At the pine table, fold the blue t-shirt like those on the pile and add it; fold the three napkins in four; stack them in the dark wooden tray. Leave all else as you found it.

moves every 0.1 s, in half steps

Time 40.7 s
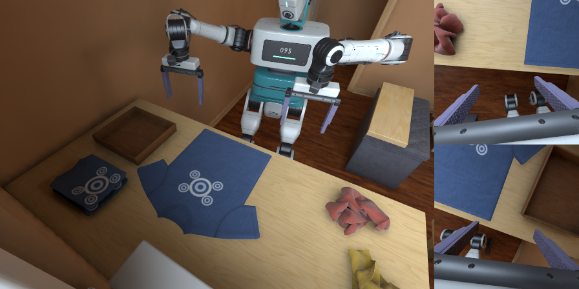C545 R468628444500600500405500532128e459576517 L576629402500600500405500532128e644572433

hold
B503500499
B512500495
B525500489
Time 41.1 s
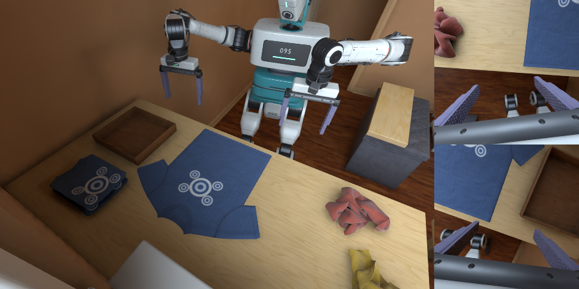C545 R467627443500600500405500532128e458576516 L575628400500600499405500532128e643572430

B537499484
B547499480
B554499477
L498502499 B559499475
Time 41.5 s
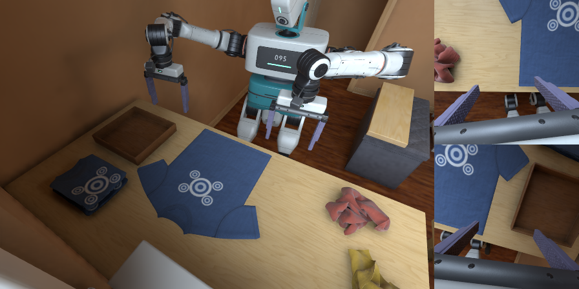C545 R453628429500600500408500539128e451576505 L557629380500600499408500539128e630572409

B562499473
R499500502 B563498473
R499500502 B561498474
B556499476
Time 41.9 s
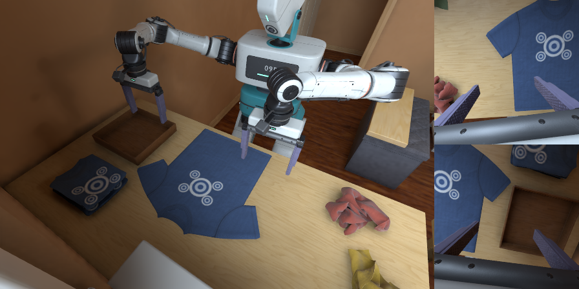C545 R434628415500600500411500546128e439576490 L535629357500600500411501546128e609572380

B549499478
B540499482
R500500500 L502498501 B529499487
B518500493
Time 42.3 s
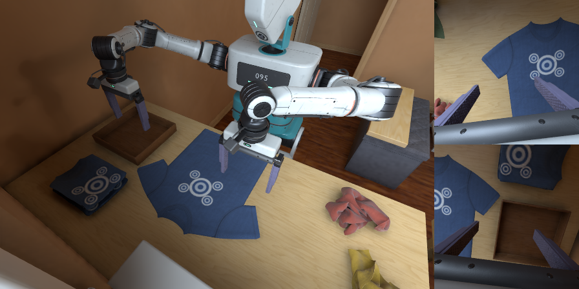C545 R423628407500600500414500551128e430576481 L520629344501600500414501551128e594572361

hold
hold
hold
hold
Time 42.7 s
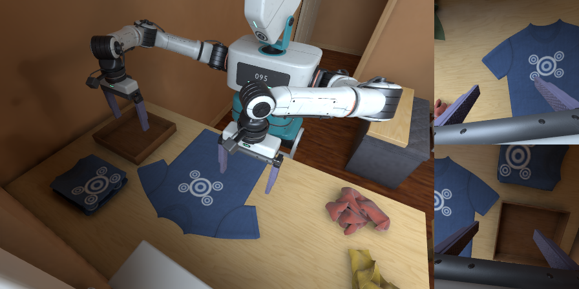C545 R423628407500600500414500551128e430576480 L520629344500600499414501551128e593572360

hold
hold
R501500498500500500497 L499500502500500500497
R504500493499500502500 L497500514
R509500482497500501500 L493500530500500500490
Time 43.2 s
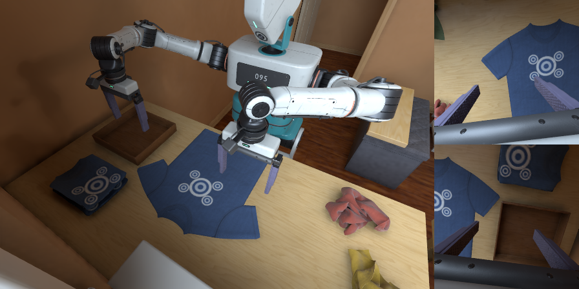C545 R423628406500600500414500551128e430576480 L520629345500600500414501551128e593572360

R518502471495500502490 L488502552
R522504459493500505485 L483504570503500499484
R524504454492500507500 L481504578
R525504452491500504493 L481506578503500499492
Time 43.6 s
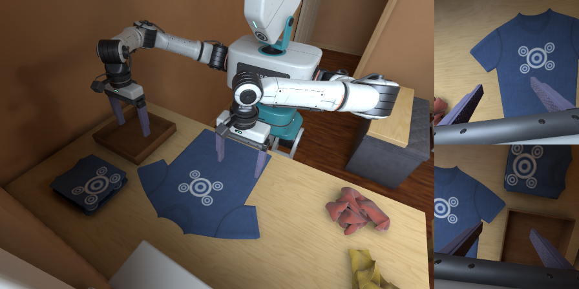C545 R427628400497600496414500551110e431575476 L517629357501600500414500551111e591571361

R524506454491500504500 L482508581
R523510453491500504492 L483512579503500499492
R524512451490500506500 L483514579503500499500e473490513
R524512451490500506492 L483516579504500497492e469490515
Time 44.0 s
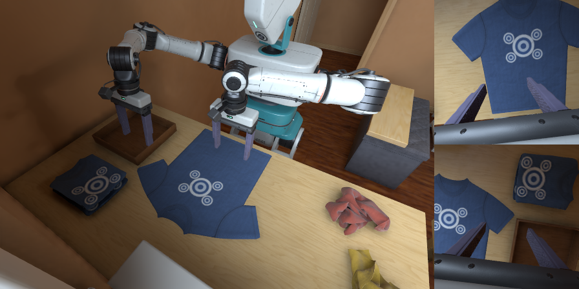C545 R433631388493599488414500551095e432575470 L512632377501600501414501551095e585569363

R524514451490500506500 L484518577e467494514
R522516450491500504491 L482520576503500499491e467498514
R522518450491500504500 L484522577504500500500e466500516
R522520450490500506491 L485524576504500500492
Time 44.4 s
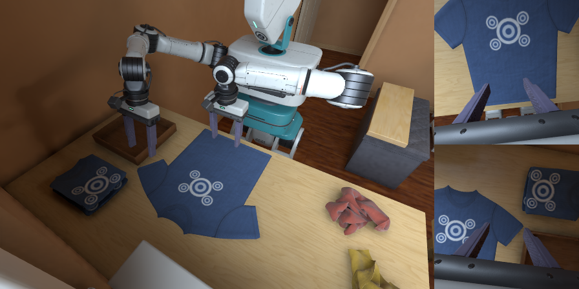C545 R439634377489598481414500551078e435575463 L508637394503600503414501551078e577568367

R522522450489500508500e511498474 L486526574503500499500
R522524450487500507491 L486530574503500499490
R521526448488500505500 L486532574503500499500
R520530450490500506496 L486534572503500499496
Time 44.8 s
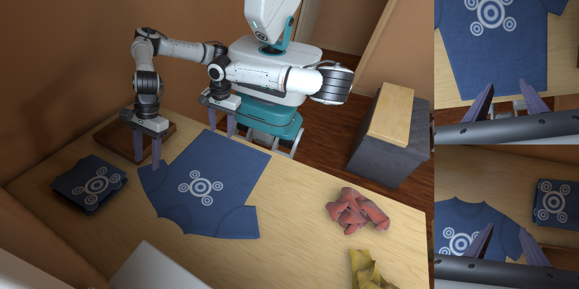C545 R444640366484595473414500551060e437576457 L505643411503600505414501551060e568569371

R517540450490498506500 L488540569504500500500
R516548452491498504496 L488546564505500498497
R515560456493500505500 L489554555
R514566462493500505500 L492558550503500499500
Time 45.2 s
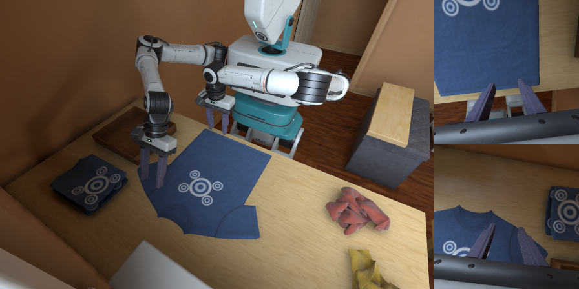C545 R448650355480593468414499551052e440581449 L502653425505600507414501550053e558573376

R510560469494500503500 L494550540e472516519
R506548476495500502497 L496542529503500499497
R505534482 L496530520
R505524487497500501500 L497520514
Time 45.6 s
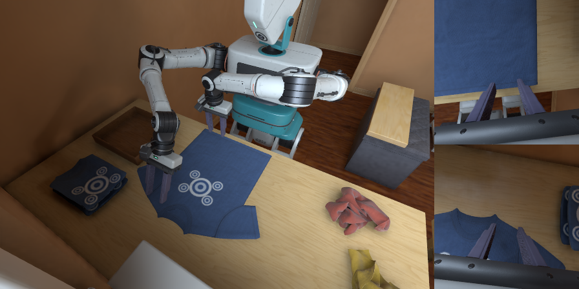C545 R450662349479591465414500551049e442586444 L501663432506599509414501551050e553577380

L500510509
R500502500
hold
R500500500
hold
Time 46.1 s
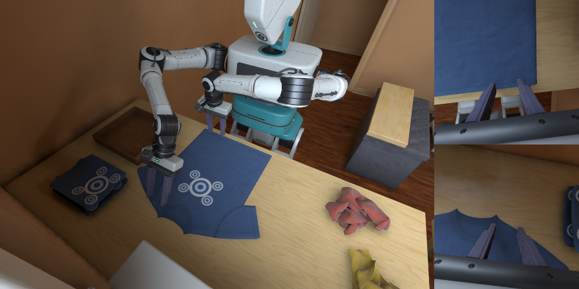C545 R450663349479591464414500551049e442587443 L501664433505599509414500551050e552577380

R500504500 L500502500
R500506500 L500506500
R498512499 L500510500
R499516497 L500514500
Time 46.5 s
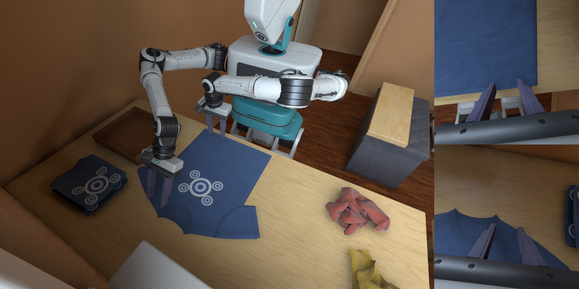C545 R450665348479591464414500551049e442588443 L501666433505599509414500551050e552578380

R499516497 L499516502
R498514499 L501514503
R498514499e503496499 L501512503
R500512500e502500496 L502512501
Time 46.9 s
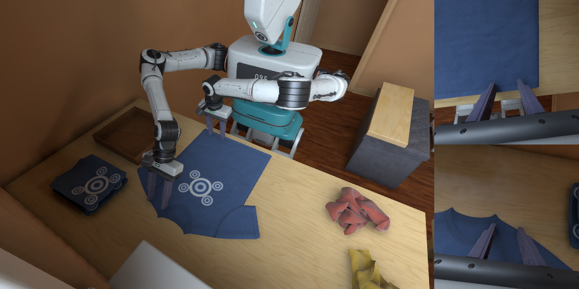C545 R449668348479591464414500551049e443589442 L501669433505599509414500551050e551579380

R501506498e500502500 L500508500
R500506500 L500504500
R500504500
hold
L500502500
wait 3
R500506500 L500504500
R500508500
L500504500
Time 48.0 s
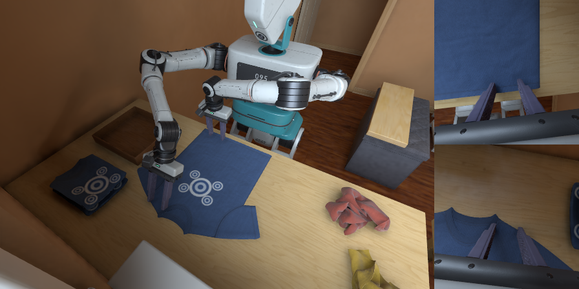C545 R450669348479591463414500551049e443589442 L501670434505599509414500551050e551580380

hold
hold
R500508500500500500495 L500504500500500500494
hold
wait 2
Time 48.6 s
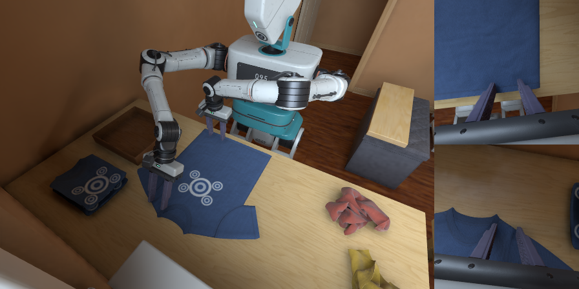C545 R450669348479590463414500551045e442589442 L501670434505600508414500551047e551580380

hold
hold
R499508502502500501495 L500504500503500499495
hold
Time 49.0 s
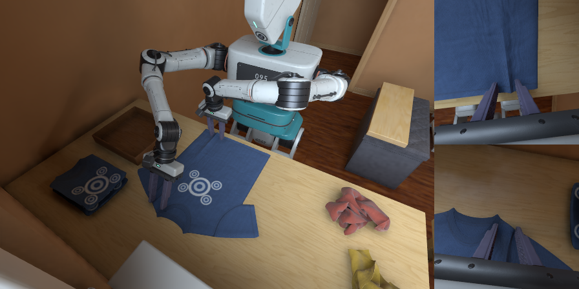C545 R450669348478590463414500551040e442589442 L501670434505599509414500551039e551580380

L500506500500500500500
hold
R499508502501500498494 L500504500500500500495
hold
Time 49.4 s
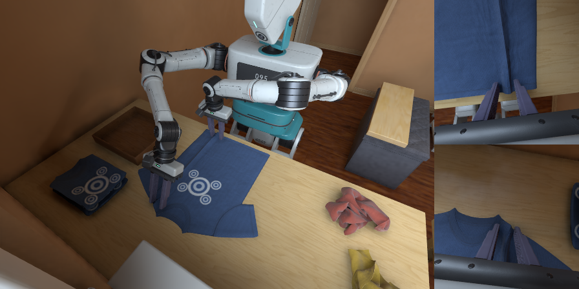C545 R450669348479590463414501551034e442589442 L501670434505600509414500551035e551580380

R497508501502500501500
hold
R499508502502500501495 L500506500501500498495
hold
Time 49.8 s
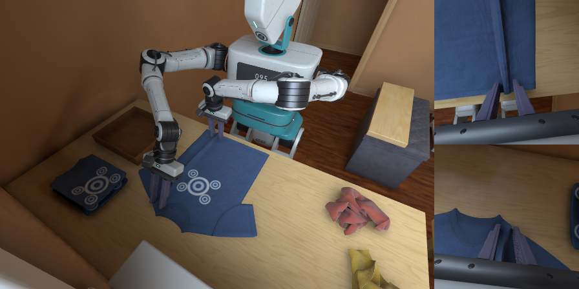C545 R450669348478590463414500551029e443589442 L501670434505599509414500550030e551580380

hold
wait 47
R499508502500500500495 L501504498500500500494
hold
hold
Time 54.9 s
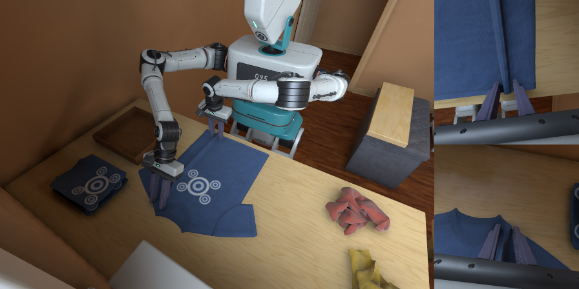C545 R450669348478590463414500551029e442589443 L501670433505599509414500550029e551580380

R499508502503500499500
hold
hold
hold
R499508502502500501495 L500506500500500500495
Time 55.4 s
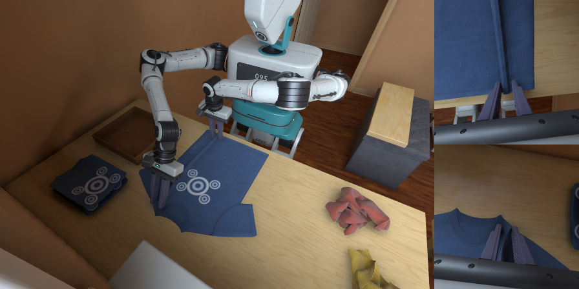C545 R450669348479590463414500551024e442589442 L501670433505599509414500550024e551580380

hold
hold
hold
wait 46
R499508502500500500494 L500504500503500499494
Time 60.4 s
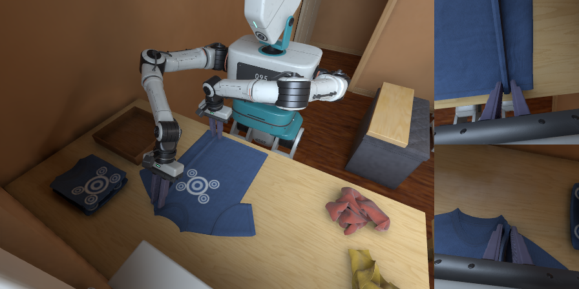C545 R450669348478590463414500550019e443589442 L501670433505600508414500550019e551580380

hold
L500506500500500500500
hold
hold
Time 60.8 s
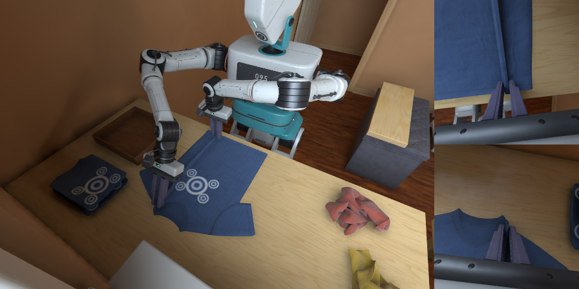C545 R450669348478590463414500550014e442589442 L501670433505599509414500550014e551580380

hold
R499508502503500499493 L500504500501500498493
R497508501503500499493 L500504500501500498493
hold
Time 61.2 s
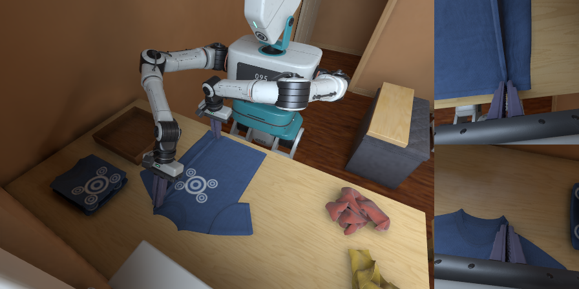C545 R450669348479591463414500550005e442589442 L501670433505599509414500550005e551580380

hold
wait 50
R500500500 L503498499
R502490496 L505488498
R506474492 L509474496
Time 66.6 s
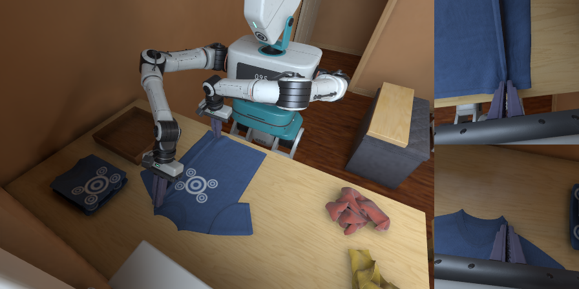C545 R450668348479591464414500550005e443589442 L501669433506599509414500550005e551579380

R512460490 L513462493
R515456490 L515460492500500500495
R516458488 L517460489
R518460487 L519460490
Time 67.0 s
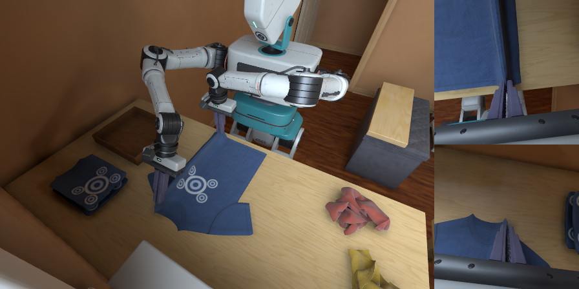C545 R453658345479591464414500550005e445585441 L505659431505599509414500550004e556575377

R521460486 L522462489
R521462486 L523462487e528476490
R524462485 L523464487e528476490
R522462484 L525464486
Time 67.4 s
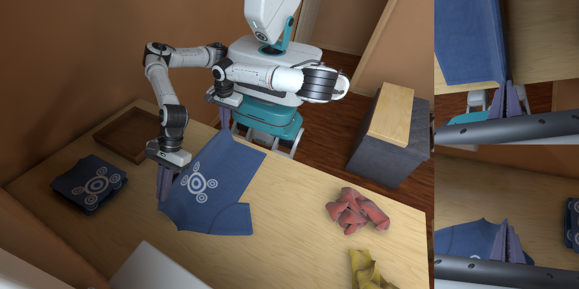C545 R458649342479591464414500550005e449581438 L510651428505599509414500550003e562570375

R525466484 L526466485
R526468482 L526468485
R527466483 L526468485
R529468484 L529468484
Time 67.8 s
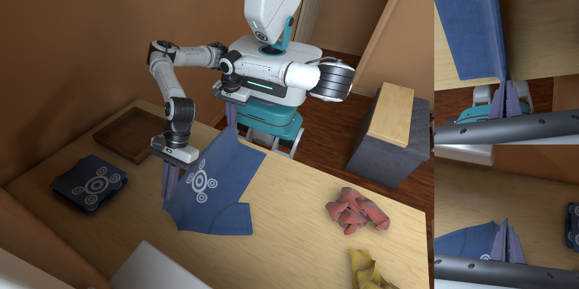C545 R464641339479591464414500550005e454578435 L516643425505599509414500550003e569567372

R530470482 L530470482
R529472479 L530472482
R531472480 L533472481
R531474480 L533474481e542486489
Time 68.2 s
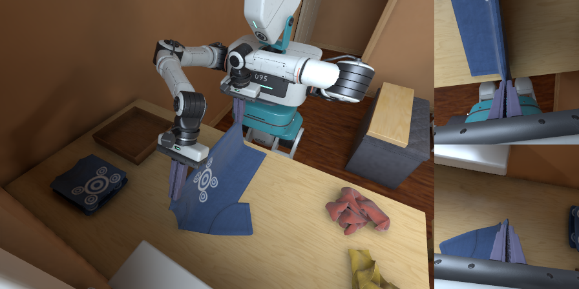C545 R471635334479591464414500550005e461576430 L523637421505599509414500550003e578565369

R532476478 L533474481
R534476479 L534476479
R534478479 L534478479
R528482481 L530482482
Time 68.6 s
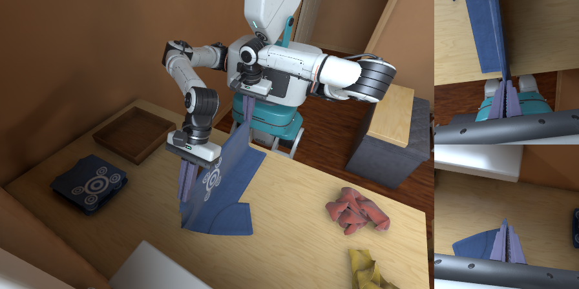C545 R479630330479591464414500550005e469575426 L531631416505599509414500550003e587563366

R524486485 L524486485
R517492489 L519490490
R511494492 L513492493
R505498496
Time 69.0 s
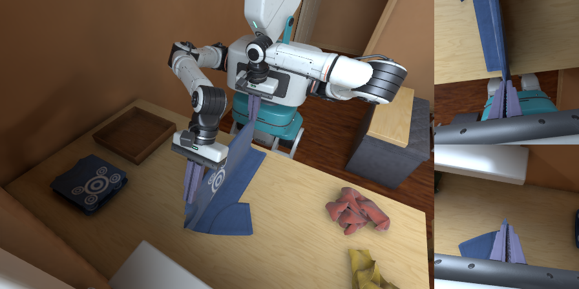C545 R482628328479591464414500550005e474575424 L534629414505599509414500550003e592563365

hold
R500500500
hold
hold
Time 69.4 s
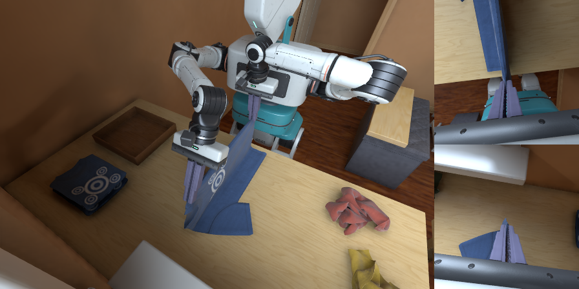C545 R482628328479591464414500550005e474575424 L534629414506599509414500550003e592563365

hold
hold
hold
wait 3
Le494518490
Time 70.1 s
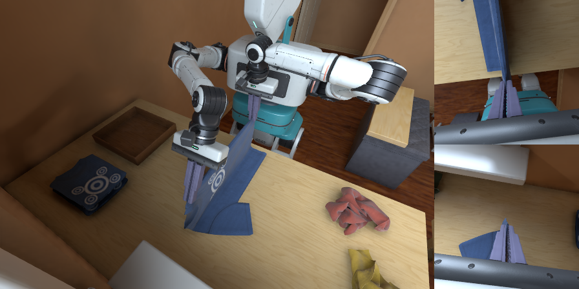C545 R482628328479591464414500550005e474575424 L534629414506599509414500550003e592563365

Le485538481
Le482546479
Le478548482
R497500501 L499502502e480540487
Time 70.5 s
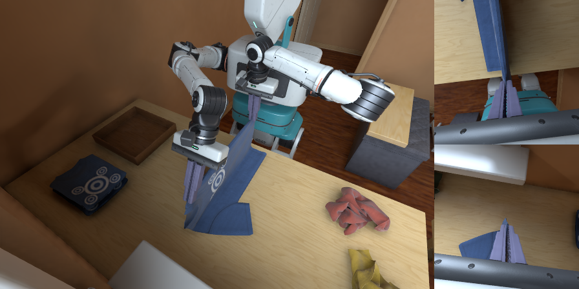C545 R482628328479591464414500550005e474575424 L534629414505599509414500550003e588572361

R494504503 L494506503e484520496
R486510509 L486510509
R477518513 L479516514
R474522515 L474522515
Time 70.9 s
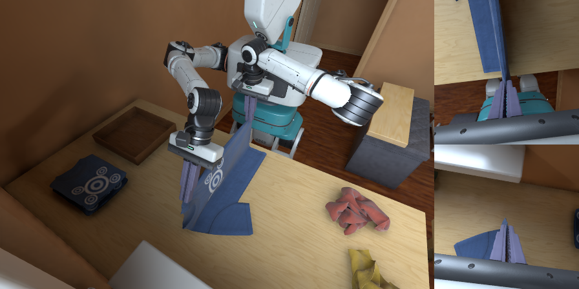C545 R479630330479591464414500550005e470576425 L531631416506599509414500550003e583575361

R474524515 L474524515
R474526515 L475524516
R475526516 L475526516
R476526515 L476528515
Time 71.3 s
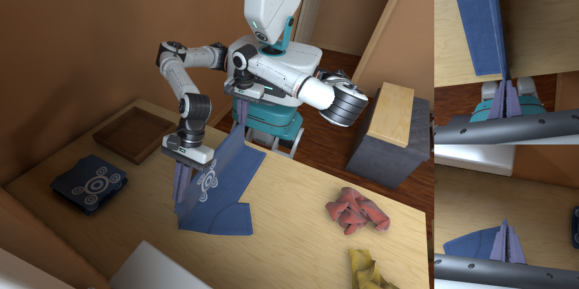C545 R473636334479591464414500550005e463577429 L525638420506599509414501550003e577577363

R477528513 L476528515
R477528513 L476528515
R477528513 L479528514
R479530514e482502513 L479528514
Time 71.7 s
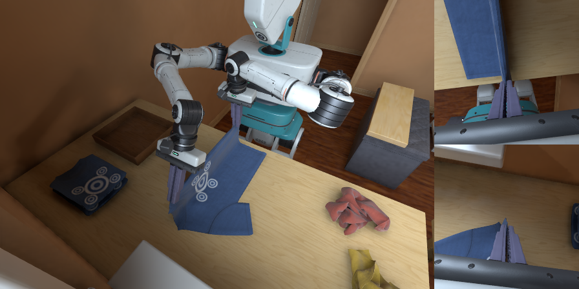C545 R468643336479591464414500550005e458579431 L520644423506599509414500550003e571580364

R479530514 L478528511
R479528514 L477530513
R479530514 L479530514e476524507
R477530513 L480528512e476526507
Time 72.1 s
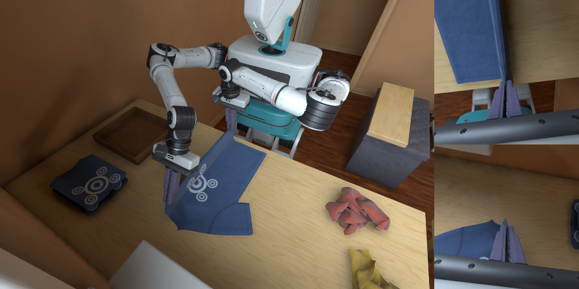C545 R464649339479591464414500550005e453581434 L515650425506599509414501550003e565584366

R480528512 L479528514e480518508
R479528514 L477530513
R479530514 L477530513
R476528515 L477528513
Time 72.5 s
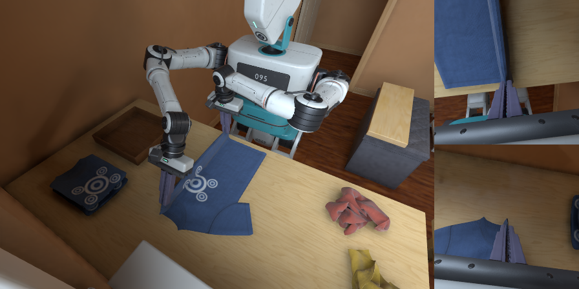C545 R458656342479591464414500550005e449583437 L510657428506599509414501550003e560588369

R476528515498500499500 L477526513
R477526513495500493500 L476524515498500499500
R479524514492496485500 L479522514497500496500
R479520514488494480500 L480522512498500495500
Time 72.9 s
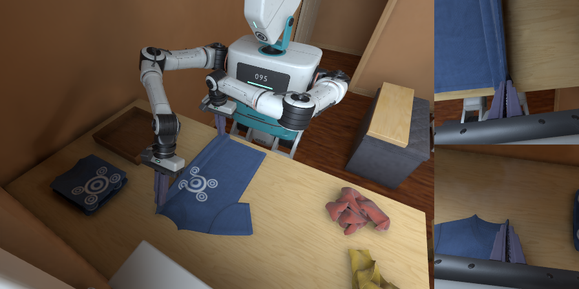C545 R453662345487590459413509549005e443587443 L505663431508599508414503550003e554590373

R482520513486494479500 L477522513497500494500
R482520513488494480500 L480520512496502495500
R483516511489496483500 L484516509497502496500
R487512507491496486500 L487512507499500497500
